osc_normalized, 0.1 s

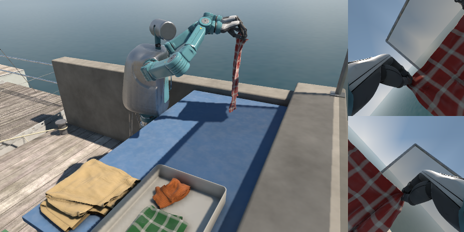R 611 -245 514, 71 -6 -70, 70 9 71, 0, tips 13 43 124, 22 47 125, 4 45 124. L 628 26 513, 71 -5 -70, -67 23 -70, 0, tips 15 -43 124, 21 -49 125, 4 -45 124. Base. Camera 396 -1632 752, -11 88 -46, 99 11 -3

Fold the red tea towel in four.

[0.005, 0.014, 0.005, -0.003, -0.002, 0.004, 1.00, 0.000, 0.000, 0.000, 0.000, 0.000, 0.000, 0.000, 0.000, 0.000, 0.003, 0.012, 0.004, 0.000, 0.000, 0.000, 1.00, 0.000, 0.000, 0.000, 0.000, 0.000, 0.000, 0.000, 0.000, 0.000, 0.000, 0.000, 0.000]
